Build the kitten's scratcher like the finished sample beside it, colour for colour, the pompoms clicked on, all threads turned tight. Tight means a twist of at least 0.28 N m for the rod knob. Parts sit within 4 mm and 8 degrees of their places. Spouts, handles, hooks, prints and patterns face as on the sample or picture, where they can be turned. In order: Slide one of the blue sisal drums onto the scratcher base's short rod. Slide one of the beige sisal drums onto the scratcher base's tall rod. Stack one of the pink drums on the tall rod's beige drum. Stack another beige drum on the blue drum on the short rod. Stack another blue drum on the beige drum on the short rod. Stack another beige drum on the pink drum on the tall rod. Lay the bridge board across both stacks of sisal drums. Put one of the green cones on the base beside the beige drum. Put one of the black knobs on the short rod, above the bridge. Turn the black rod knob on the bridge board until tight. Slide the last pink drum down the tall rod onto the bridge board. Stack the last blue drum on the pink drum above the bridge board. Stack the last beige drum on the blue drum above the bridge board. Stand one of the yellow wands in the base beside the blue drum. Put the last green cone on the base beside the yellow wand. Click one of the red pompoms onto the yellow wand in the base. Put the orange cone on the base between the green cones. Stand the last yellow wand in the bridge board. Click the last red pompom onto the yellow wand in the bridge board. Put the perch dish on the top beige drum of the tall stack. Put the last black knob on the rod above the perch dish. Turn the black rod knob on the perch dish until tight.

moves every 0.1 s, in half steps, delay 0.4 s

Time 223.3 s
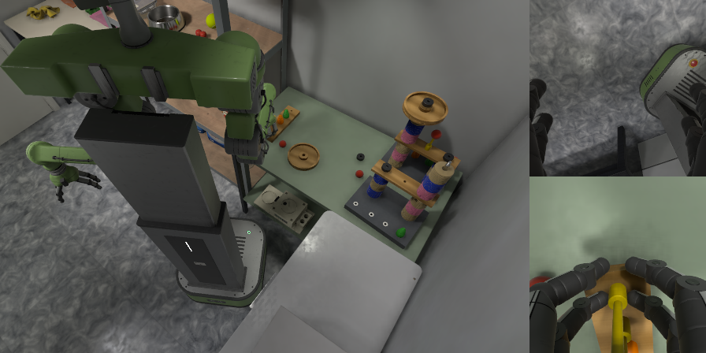C557 R489790501500600500427500569012t518486647i518514647m482516647r482484647e478724425 L299774416500600500591500541126t518574647i518426647m482426647r482574647e375723423

Rt500504500i500495500
Rt500502499i500496498m500494498r500506498
R503502497t500502498i500496497
Rm500494498
hold
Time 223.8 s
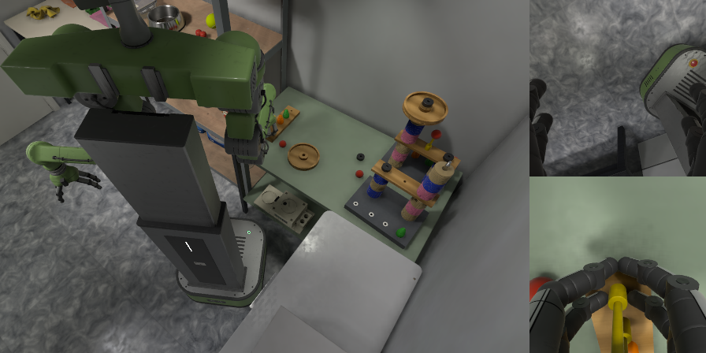C557 R489790501500600500427500569000t518494647i518508647m482517647r482483647e478724425 L299774416500600500591500541126t518574647i518426647m482426647r482574647e375723423

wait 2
R501478498
R505454494
R524444475500502500500
R543452450500504500500
R561464431
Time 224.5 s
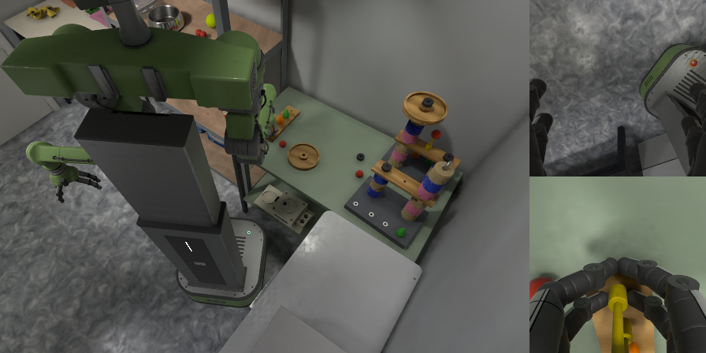C557 R489790501500600500427500569000t518494646i518507646m482515646r482484646e478724425 L299774416500600500591500541126t518574647i518426647m482426647r482574647e375723423

R569474422500504500500
R573482421500504500500
R575486419498504499500
R575488419498504499500
R576490417498504499500
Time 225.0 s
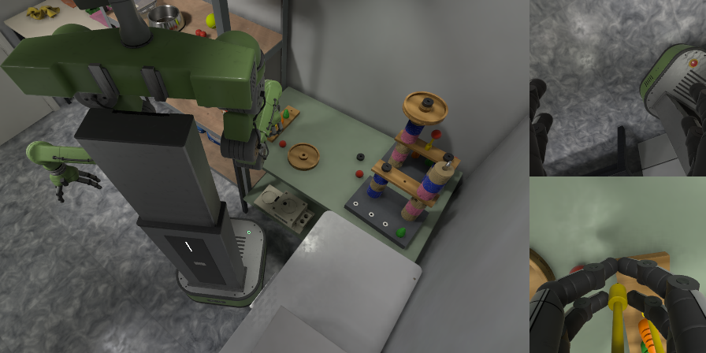C557 R496779492500600501429500570000t518494646i518507646m482515646r482484646e478723418 L299774416500600500591500541126t518574647i518426647m482426647r482574647e375723423

R576492417498504499500
R576494417498504499500
R576496417498504499500
R575496419498506499500
R576498417
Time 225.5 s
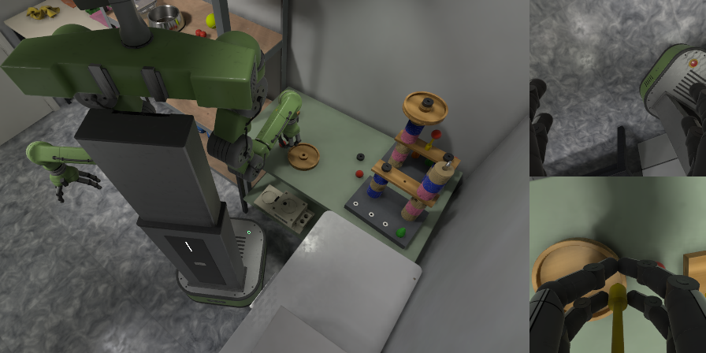C557 R515775472499600501431499572000t518494646i518507646m482515646r482484646e473721408 L299774415500600500591500541126t518574647i518426647m482426647r482574647e375723423

R576498417498504499500
R577498419498504499500
R576500417496504499500
R579500417497504497500
R576500417498504499500
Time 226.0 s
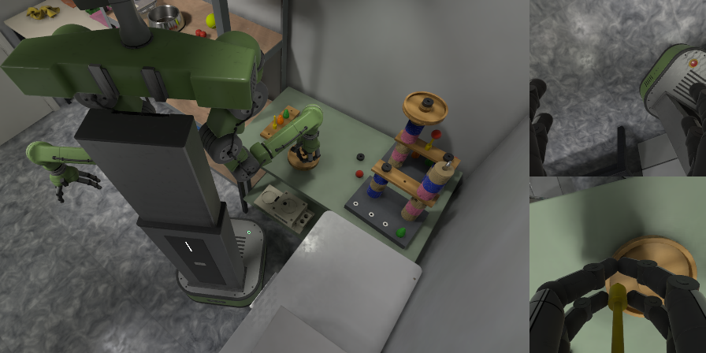C557 R534774451499600501434499575000t518494646i518507646m482515646r482484646e470720409 L299774415500600500591500541126t518574647i518426647m482426647r482574647e374723423

R576502417498504499500
R576502417498504499500
R576506417498504499500
R575508419498504499500
R572512422498504499500
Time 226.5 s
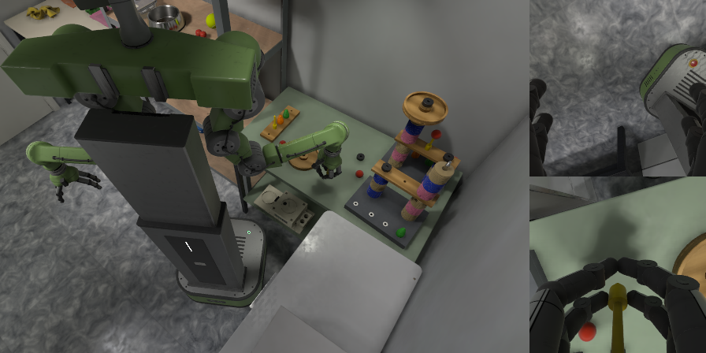C557 R553774431499600501437499577000t518494646i518507646m482515646r482484646e479720413 L299774415500600500591500541126t518574647i518426647m482426647r482574647e374723423

R564518431498504499500
R543528453
R522532477498502499500
R507524492
hold
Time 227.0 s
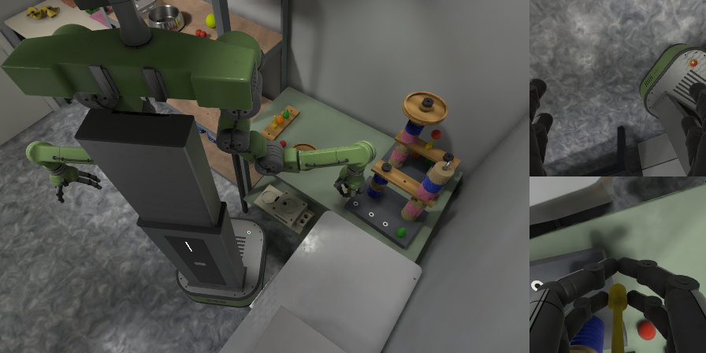C557 R571776410499600501439499580000t518494646i518507646m482515646r482484646e495719412 L299774415500600500591500541126t518574647i518426647m482426647r482574647e374723423

hold
hold
hold
hold
R502508501499500502500
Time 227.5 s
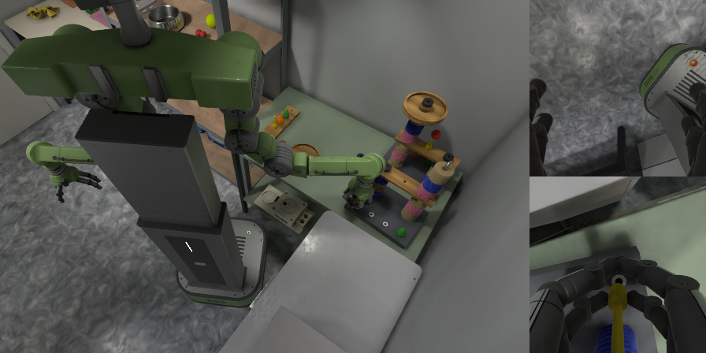C557 R578782404499600500441499581000t518494646i518507646m482515646r482484646e501718411 L299774415500600500591500541126t518574647i518426647m482426647r482574647e375723423

R500514503
R500516503499500502500
R500512500
R500506500
hold
hold
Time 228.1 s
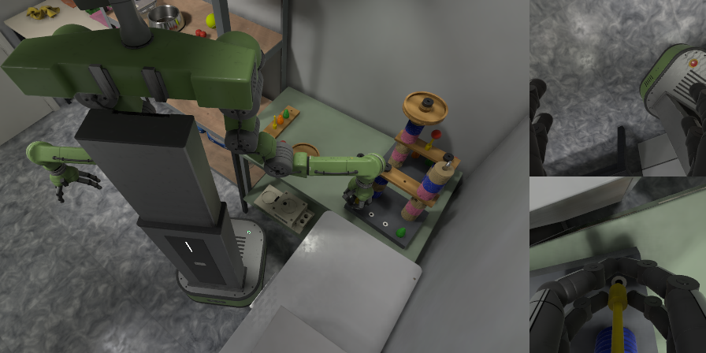C557 R578783404499600500441500580000t518494646i518507646m482515646r482484646e502718411 L299774415500600500591500541126t518574647i518426647m482426647r482574647e375723423

hold
hold
hold
hold
hold
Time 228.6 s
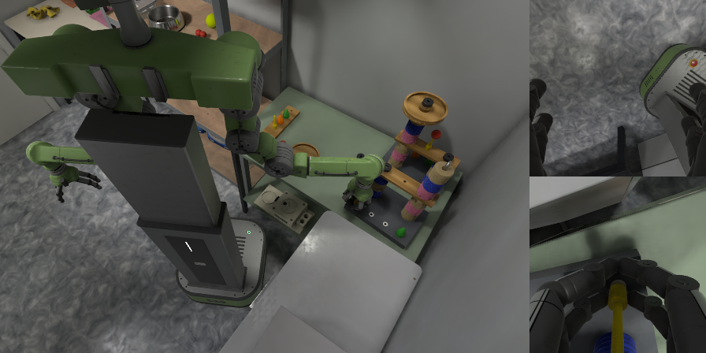C557 R578785404499600499441500580000t518494646i518507646m482515646r482484646e502719411 L299774415500600500591500541126t518574647i518426647m482426647r482574647e375723423

R499504502501500498500
R497510500
R497512500500500497500
R500510500
R500506500
R500502500
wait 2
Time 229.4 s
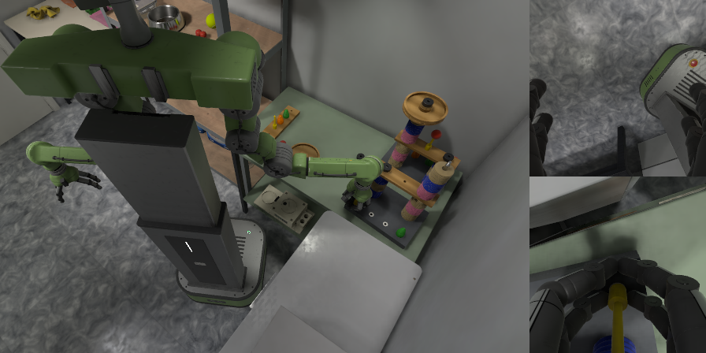C557 R578787404500600500441500581000t518494646i518507646m482515646r482484646e501719411 L299774415500600500591500541126t518574647i518426647m482426647r482574647e375723423

hold
R500502500
Rt500499500i500499499m500497499r500503499
Rt500493500i500506500m500501499r500499499
Rt500487500i500512501m500505500r500496500
R500502500t500487500i500513501m500505500r500495500
Rt500492501m500505501r500496501
Rm500502500
Rm500501500
